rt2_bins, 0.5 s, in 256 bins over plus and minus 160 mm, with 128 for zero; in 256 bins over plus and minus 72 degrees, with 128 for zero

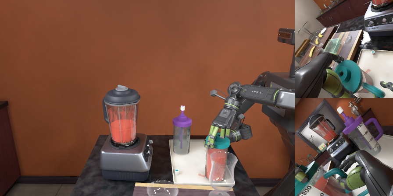R 476 160 1028, 56 81 -17, 82 -57 1, 21, tips 15 29 125, 24 64 125, 6 65 126, -10 40 66, -21 39 59. L 482 246 1109, 0 -1 -100, -73 -68 0, 96, tips 15 12 123, 23 -106 124, 6 -106 125, -10 -40 66, -21 -39 59. Base. Camera 815 1151 1604, -4 -95 -31, -100 4 -1

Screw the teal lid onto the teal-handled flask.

0 128 128 128 128 128 128 203 128 129 128 128 128 128 128 128 128 128 128 128 128 128 128 128 128 127 128 128 128 45 128 119 129 128 135 129 128 132 128 128 128 128 128 128 128 128 128 128
